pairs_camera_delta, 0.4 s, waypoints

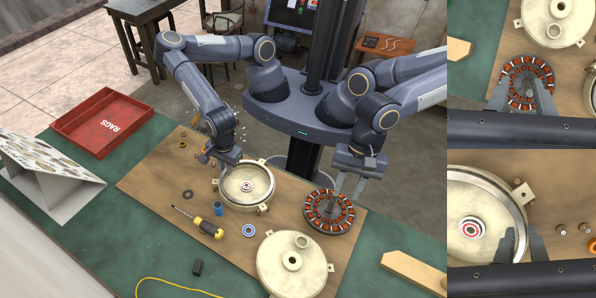R 8 68 948, 7 64 76, -83 -40 40, 19. L 313 109 716, -6 84 54, -92 -26 30, 33. Base. Camera 1673, -7 -66 -75

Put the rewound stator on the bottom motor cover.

R: position x=-1 y=-4 z=-4 rotation rx=-0.6 ry=+0.3 rz=-0.4 | L: position x=-1 y=-1 z=+2 rotation rx=+0.2 ry=+1.5 rz=+1.7 | base forward=+0 left=+1 turn_left=+0.0
